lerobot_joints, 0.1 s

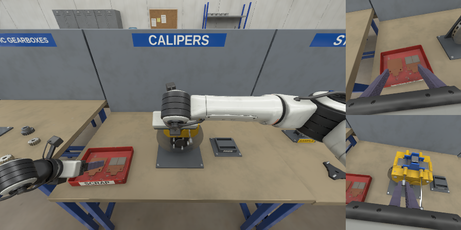R joints 93 17 -89 104 -126 90 89, 549 -23 1025, 63 -2 -78, -4 -100 0, 12. L joints 33 78 -53 123 -141 52 55, 495 349 886, 64 -3 -76, -4 -100 0, 98. Torso joints 379. Base. Camera 156 -3 1366, 82 -3 -57, -3 -100 0
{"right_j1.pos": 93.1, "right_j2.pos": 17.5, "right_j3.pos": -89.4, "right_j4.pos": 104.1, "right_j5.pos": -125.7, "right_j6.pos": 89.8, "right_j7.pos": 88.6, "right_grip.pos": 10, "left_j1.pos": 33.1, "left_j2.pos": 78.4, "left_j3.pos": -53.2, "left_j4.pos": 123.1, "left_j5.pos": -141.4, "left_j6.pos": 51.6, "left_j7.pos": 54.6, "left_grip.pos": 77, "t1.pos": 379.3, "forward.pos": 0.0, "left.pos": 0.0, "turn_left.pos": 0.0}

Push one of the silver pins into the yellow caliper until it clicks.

{"right_j1.pos": 92.8, "right_j2.pos": 17.2, "right_j3.pos": -89.7, "right_j4.pos": 100.6, "right_j5.pos": -126.9, "right_j6.pos": 87.6, "right_j7.pos": 86.2, "right_grip.pos": 0, "left_j1.pos": 33.2, "left_j2.pos": 78.1, "left_j3.pos": -53.3, "left_j4.pos": 122.8, "left_j5.pos": -141.2, "left_j6.pos": 51.7, "left_j7.pos": 54.3, "left_grip.pos": 77, "t1.pos": 379.3, "forward.pos": 0.1, "left.pos": 0.0, "turn_left.pos": 0.0}
